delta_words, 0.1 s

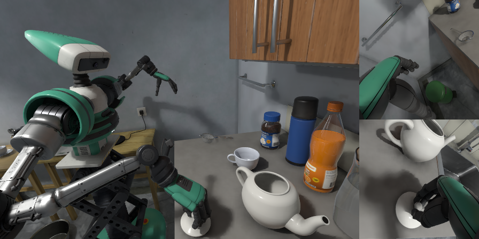R -6 416 338, -1 100 1, 95 1 -32, 12, tips 15 33 124, 21 60 125, 4 60 125, -12 56 122, -28 57 109. L -108 205 1013, 0 100 0, -100 0 -2, 96, tips 15 12 123, 21 -106 124, 4 -106 125, -13 -107 122, -28 -104 102. Camera 454, -4 36 93, 99 12 0

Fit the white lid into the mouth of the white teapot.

R right 0 close 12t501510497i499491497m500495498r500498500l500500500 L right 0
